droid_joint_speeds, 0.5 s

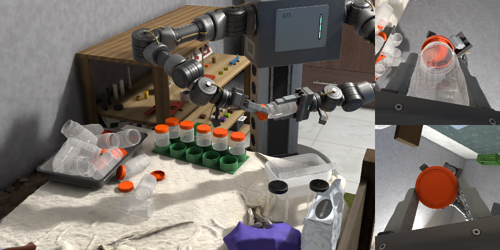R joints 81 74 -95 110 -29 41 29, 461 -279 275, 7 91 -41, -90 -12 -42, 55. L joints 62 10 -98 101 13 -9 163, 454 -214 267, 17 -98 0, 21 4 98, 54. Torso joints 497. Base. Camera 1811 -758 923, -89 15 -44, 19 98 -5

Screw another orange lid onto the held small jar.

[-0.09, -0.03, 0.02, 0.07, 0.14, -0.08, 0.08, 0.59, 0.01, 0.00, -0.01, 0.00, 0.01, 0.00, -0.06, 0.59, 0.000, 0.000, 0.000, 0.000]
